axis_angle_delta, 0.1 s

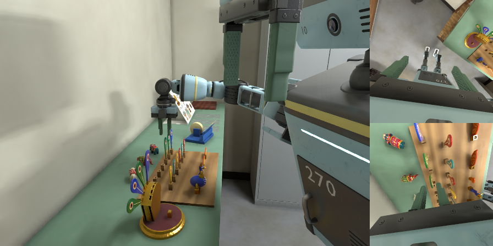R 388 -676 168, 1 2 -100, -93 36 0, 26. L 365 95 486, 0 0 -100, 0 -100 0, 110. Base. Camera 503 379 525, -18 -94 -28, -98 20 -1

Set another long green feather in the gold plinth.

right position: 0.0 0.0 -0.8; rotation: 0.95 -0.03 -0.30 0.1
left position: 0.0 0.0 0.0
